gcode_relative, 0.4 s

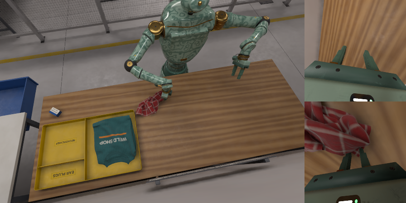R 455 -230 18, 0 1 -100, -88 47 0, 26. L 473 286 202, 53 -21 -82, -84 -6 -54, 53. Base. Camera 991 -414 1137, -42 6 -91, 18 98 -3

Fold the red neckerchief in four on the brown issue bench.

T1 G91 G1 X-3.1 Y0.2 Z-2.3 A0.0 B0.0 C0.0 S29.0
